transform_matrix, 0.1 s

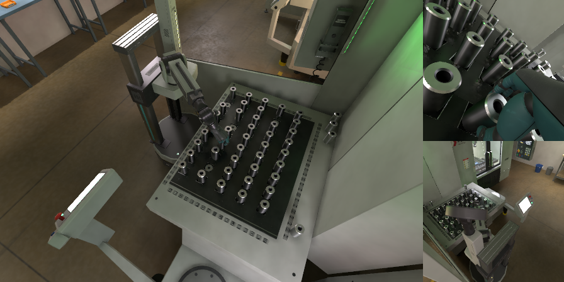R 574 -299 60, 1 0 -100, 99 -17 1, 48, tips 15 14 122, 24 77 123, 7 77 123, -7 29 64, -17 31 56. Base. Camera 868 -1031 1216, -25 50 -83, 89 45 0
matrix: 0.165 0.986 0.012 0.574 0.986 -0.165 -0.002 -0.299 0.000 0.012 -1.000 0.060; gripper: 0.048; thumb: 0.015 0.014 0.122; index: 0.024 0.077 0.123; middle: 0.007 0.077 0.123; ring: -0.007 0.029 0.064; little: -0.017 0.031 0.056
base: 0.000 0.000 0.000

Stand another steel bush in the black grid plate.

gripper: 0.063; thumb: 0.015 0.007 0.121; index: 0.024 0.088 0.123; middle: 0.007 0.087 0.122; ring: -0.008 0.029 0.070; little: -0.018 0.031 0.063
